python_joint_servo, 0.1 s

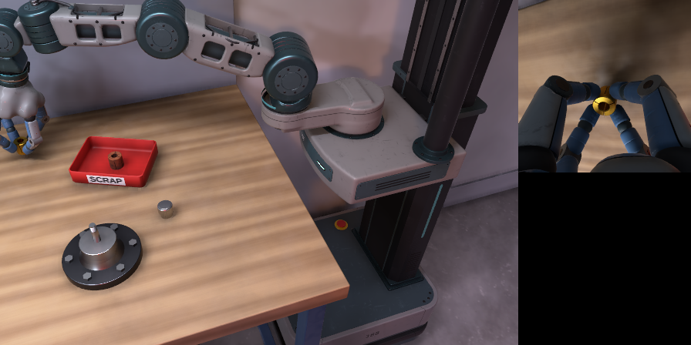R joints 4 8 60 37 -2 71 -135, 803 -134 40, 21 -4 -98, -55 82 -15, 24, tips 0 -21 157, 22 0 157, 0 22 157, -21 0 157. Torso joints 529. Base. Camera 561 798 704, -23 -69 -68, -95 32 0
arm.servo_j([0.077, 0.138, 1.040, 0.644, -0.026, 1.240, -2.365])
arm.gripper.move(0.024)
arm.move_thumb(0.000, -0.021, 0.157)
arm.move_index(0.022, 0.000, 0.157)
arm.move_middle(0.000, 0.022, 0.157)
arm.move_ring(-0.021, 0.000, 0.157)
torso.move(0.529)
base.move(0.000, 0.000, 0.000)

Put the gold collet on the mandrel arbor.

arm.servo_j([0.071, 0.121, 0.974, 0.622, -0.014, 1.328, -2.353])
arm.gripper.move(0.009)
arm.move_thumb(0.000, -0.013, 0.154)
arm.move_index(0.009, 0.000, 0.150)
arm.move_middle(0.000, 0.007, 0.150)
arm.move_ring(-0.006, 0.000, 0.150)
